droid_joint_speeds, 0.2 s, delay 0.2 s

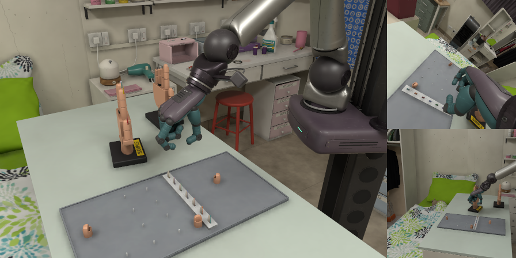R joints -37 23 -4 99 -3 22 7, 513 309 163, 0 0 -100, 87 49 0, 16, tips 17 25 106, 17 68 108, 7 43 74, -10 40 66, -22 39 59. Torso joints 617. Base. Camera 503 921 528, -3 -89 -46, -100 3 0

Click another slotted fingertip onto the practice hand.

[-0.10, 0.73, -0.23, -0.93, -0.01, 0.26, 0.41, 0.85, -0.006, -0.010, 0.000, 0.000, -0.013, 0.000, 0.000, 0.000, 0.000, 0.000, 0.000, 0.000, 0.000, 0.000, 0.000, 0.000, 0.000, 0.000, 0.00]
